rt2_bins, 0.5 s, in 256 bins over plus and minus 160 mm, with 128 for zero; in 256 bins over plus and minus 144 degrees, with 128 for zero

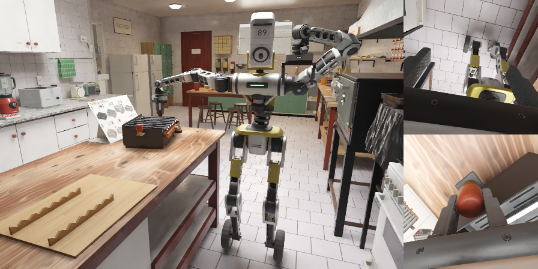R -86 -736 153, 0 0 -100, 22 98 0, 34. L 341 216 427, 0 0 -100, 0 -100 0, 110. Base. Camera 1633 257 527, -90 -35 -27, -36 93 -1

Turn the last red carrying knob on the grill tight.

0 128 128 128 128 128 71 255 128 128 128 128 128 128 0 128 128 128
